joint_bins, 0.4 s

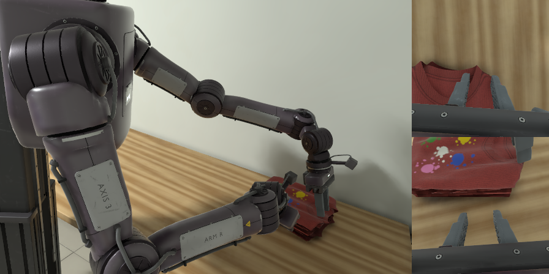R joints 15 12 -28 88 -36 -43 26, 567 15 72, 50 49 -71, 70 -72 0, 40. L joints 60 -1 -25 28 -55 -53 -154, 699 40 100, 24 -24 -94, -71 -70 0, 32. Torso joints 775. Base. Camera 211 -650 581, 15 92 -37, 99 -11 12

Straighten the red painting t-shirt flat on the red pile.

128 128 128 128 128 128 128 92 129 126 125 121 135 133 121 75 128 128 128 128
